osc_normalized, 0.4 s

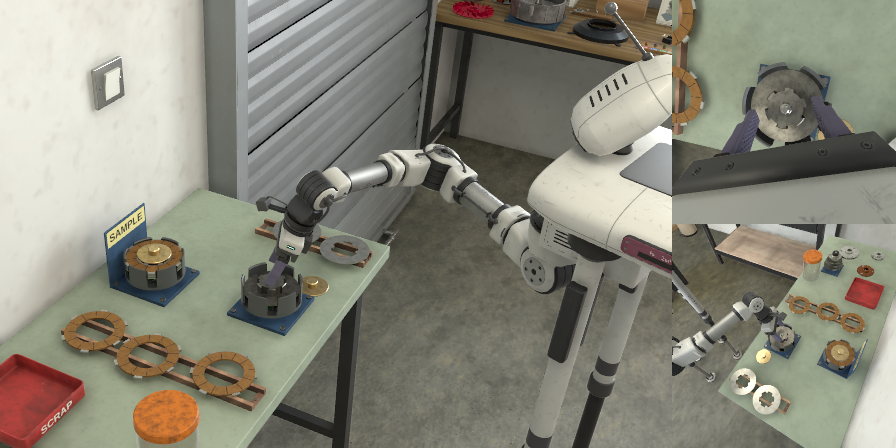R 717 347 109, 30 24 -92, 64 -77 0, 73. Base. Camera -325 1412 1202, 53 -65 -55, -75 -66 6

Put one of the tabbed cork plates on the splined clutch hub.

[-0.002, -0.001, 0.098, 0.000, 0.000, 0.000, -0.33, 0.000, 0.000, 0.000]
